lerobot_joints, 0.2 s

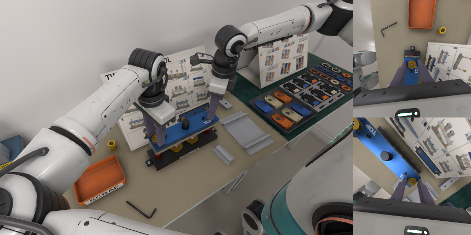R joints 102 12 -101 90 -79 81 -141, 443 -5 145, 0 0 -100, 60 -80 0, 39. L joints 93 49 -92 105 -87 90 158, 451 220 144, 0 -1 -100, 98 19 0, 39. Torso joints 363. Base. Camera 157 343 605, 54 -37 -76, -54 -84 2
{"right_j1.pos": 101.6, "right_j2.pos": 12.4, "right_j3.pos": -101.5, "right_j4.pos": 90.3, "right_j5.pos": -78.5, "right_j6.pos": 81.0, "right_j7.pos": -141.1, "right_grip.pos": 30, "left_j1.pos": 93.5, "left_j2.pos": 48.7, "left_j3.pos": -91.6, "left_j4.pos": 105.4, "left_j5.pos": -87.4, "left_j6.pos": 90.1, "left_j7.pos": 157.5, "left_grip.pos": 30, "t1.pos": 363.4, "forward.pos": 0.0, "left.pos": 0.0, "turn_left.pos": 0.0}

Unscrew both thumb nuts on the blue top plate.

{"right_j1.pos": 102.2, "right_j2.pos": 12.4, "right_j3.pos": -102.0, "right_j4.pos": 90.4, "right_j5.pos": -78.0, "right_j6.pos": 80.7, "right_j7.pos": -129.2, "right_grip.pos": 30, "left_j1.pos": 93.2, "left_j2.pos": 48.7, "left_j3.pos": -91.2, "left_j4.pos": 105.4, "left_j5.pos": -87.4, "left_j6.pos": 90.4, "left_j7.pos": 146.0, "left_grip.pos": 30, "t1.pos": 363.4, "forward.pos": -0.2, "left.pos": 0.1, "turn_left.pos": 0.0}
